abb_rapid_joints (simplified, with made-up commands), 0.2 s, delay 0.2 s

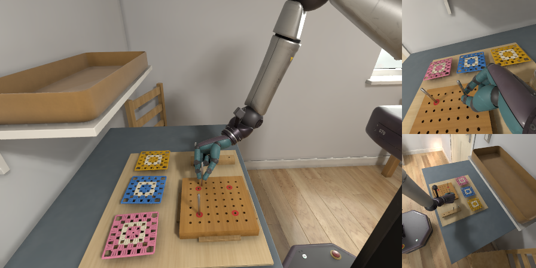R joints 37 64 6 100 109 47 -101, 574 -93 874, 24 73 -64, 95 -32 0, 0, tips 16 37 125, 17 53 126, 7 45 63, -11 43 56, -22 41 51. Torso joints 764. Base. Camera 591 362 1263, -3 -87 -49, -100 4 -1
MoveAbsJ [36.5,64.1,6.1,99.9,109.1,47.4,-101.2], v10, fine, tool0;
g_MoveTo 0.0;
Set_thumb [16.1,37.4,124.6];
Set_index [17.4,53.5,125.6];
Set_middle [6.6,45.3,63.5];
Set_ring [-10.5,42.8,56.3];
Set_little [-22.2,41.4,51.2];
Set_torso [763.7];
Set_base [0.0,0.0,0.0];

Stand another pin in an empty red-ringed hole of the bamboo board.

MoveAbsJ [36.4,64.6,6.1,99.5,109.3,47.3,-101.4], v20, fine, tool0;
Set_thumb [16.9,46.0,122.1];
Set_index [18.3,45.2,122.6];
Set_middle [6.6,45.3,63.4];
Set_ring [-10.7,42.9,56.1];
Set_little [-21.8,41.4,51.2];
Set_base [0.0,-0.2,0.0];
